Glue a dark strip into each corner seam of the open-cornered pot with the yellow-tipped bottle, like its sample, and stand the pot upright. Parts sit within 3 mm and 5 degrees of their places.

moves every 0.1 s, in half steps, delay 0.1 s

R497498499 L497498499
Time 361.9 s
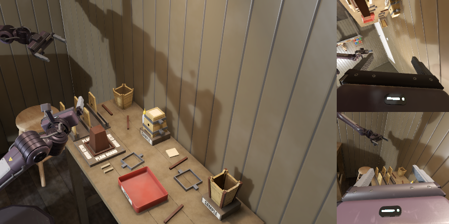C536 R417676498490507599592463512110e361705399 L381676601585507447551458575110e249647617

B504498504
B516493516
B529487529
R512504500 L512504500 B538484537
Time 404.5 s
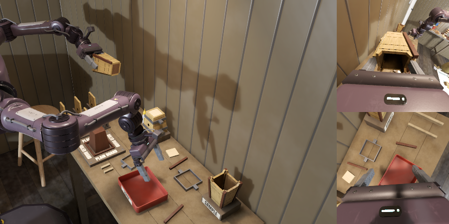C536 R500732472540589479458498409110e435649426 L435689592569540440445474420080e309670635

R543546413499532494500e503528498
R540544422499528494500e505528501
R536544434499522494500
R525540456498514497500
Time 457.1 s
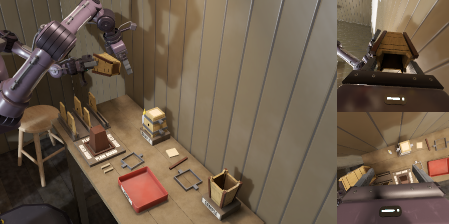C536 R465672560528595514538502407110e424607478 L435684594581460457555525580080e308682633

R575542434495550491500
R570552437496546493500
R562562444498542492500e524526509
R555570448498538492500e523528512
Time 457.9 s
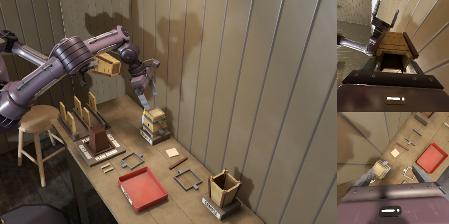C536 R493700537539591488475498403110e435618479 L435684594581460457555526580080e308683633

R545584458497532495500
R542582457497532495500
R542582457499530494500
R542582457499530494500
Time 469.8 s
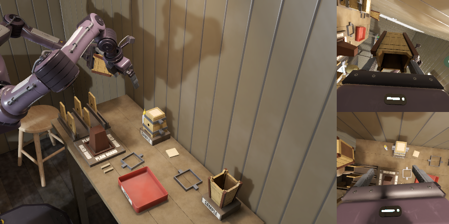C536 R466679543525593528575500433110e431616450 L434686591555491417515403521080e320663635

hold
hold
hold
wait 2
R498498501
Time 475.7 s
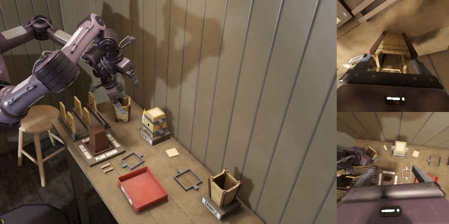C536 R467679543525593528574500433110e431616451 L456742589541591504490501599110e362655614

hold
L496484500
L493468499
L487446498
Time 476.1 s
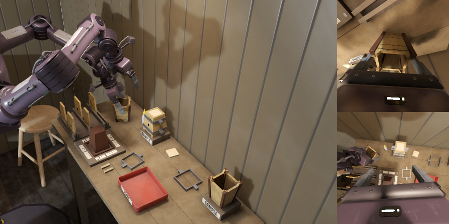C536 R467679543525593528574500433110e431616451 L455741589541591503490501599110e361654614

L481428499
L474416499
L466416497e473454509
L461422497e472454507
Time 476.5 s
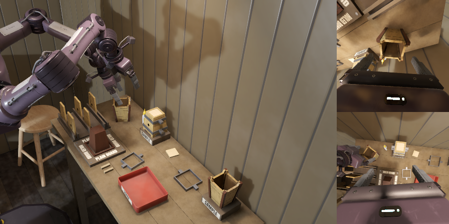C536 R467679543525593528575500433110e431616451 L452726589541591504490501599110e357647616

L461430497
L467448498
L477466499
L487484498
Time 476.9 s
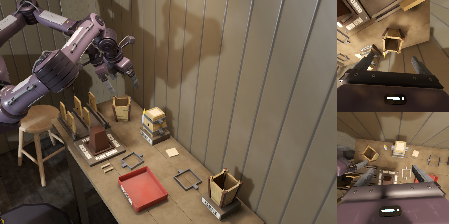C536 R466679543525593528574500433110e431616451 L444711588541591504490501599110e350638619

hold
hold
L498498501
hold
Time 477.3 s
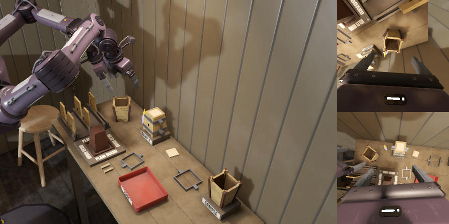C536 R467679543525593528574500433110e431616451 L443710588541591504490501599110e349637619

hold
hold
hold
hold
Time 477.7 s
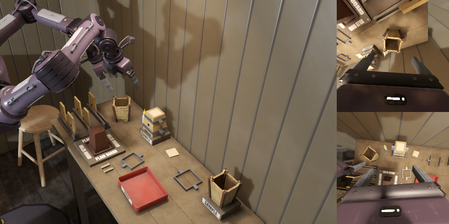C536 R466679543525593528574500433110e431616451 L443709588541591504490501599110e349637619

hold
hold
hold
hold
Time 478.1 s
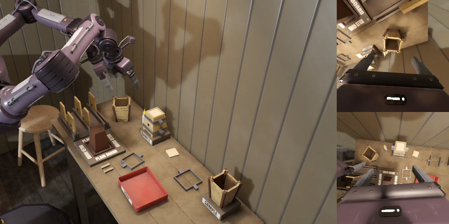C536 R467679543525593528574500433110e431616451 L443709588541591504490501599110e349637619

done
